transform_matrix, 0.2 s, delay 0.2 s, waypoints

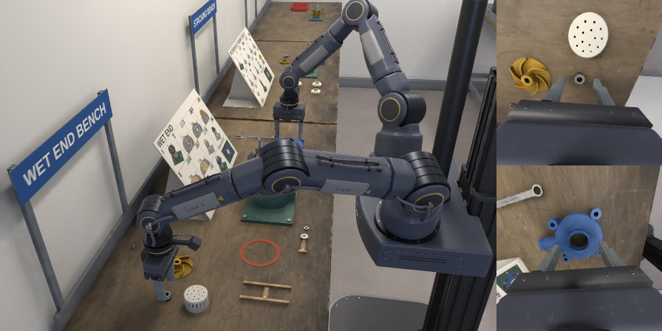R 423 -406 81, 0 0 -100, -99 10 0, 76. L 644 366 43, 0 0 -100, 1 100 0, 55. Base. Camera 269 1134 888, 17 -84 -52, -98 -18 -3
right matrix: -0.102 -0.995 0.000 0.423 -0.995 0.102 0.003 -0.406 -0.003 0.000 -1.000 0.081; gripper: 0.076
left matrix: -1.000 0.010 -0.001 0.644 0.010 1.000 0.004 0.366 0.001 0.004 -1.000 0.043; gripper: 0.055
base: 0.000 0.000 0.000

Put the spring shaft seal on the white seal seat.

right matrix: -0.105 -0.994 0.002 0.423 -0.994 0.105 0.001 -0.407 -0.001 -0.002 -1.000 0.081
left matrix: -1.000 0.000 0.000 0.646 0.000 1.000 0.000 0.368 0.000 0.000 -1.000 0.035; gripper: 0.043
